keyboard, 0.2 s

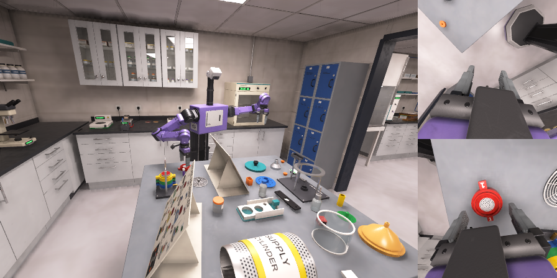R -161 586 1190, 0 100 0, 52 0 -86, 94. L 489 334 1545, 0 100 0, -83 0 55, 58. Base. Camera 646, 1 32 95, 100 -4 0

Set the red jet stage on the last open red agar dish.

R> d1 f23 w1
